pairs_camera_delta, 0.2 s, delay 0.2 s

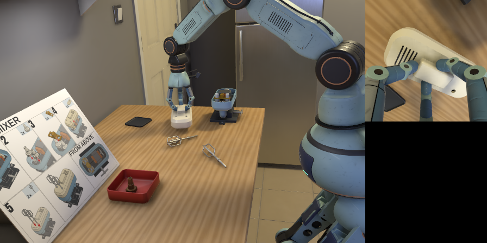R -7 -62 1433, 7 92 37, -1 38 -93, 31, tips 0 -22 146, 22 13 146, -20 11 146. Base. Camera 550, -7 -93 -37

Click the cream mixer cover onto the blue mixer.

position x=+23 y=-79 z=-25 rotation rx=+0.5 ry=+3.8 rz=+1.7 grip=-16 thumb thumb_x=+0 thumb_y=+27 thumb_z=-15 index index_x=-35 index_y=-19 index_z=-24 middle middle_x=+34 middle_y=-19 middle_z=-26 | base forward=+0 left=+0 turn_left=+0.0
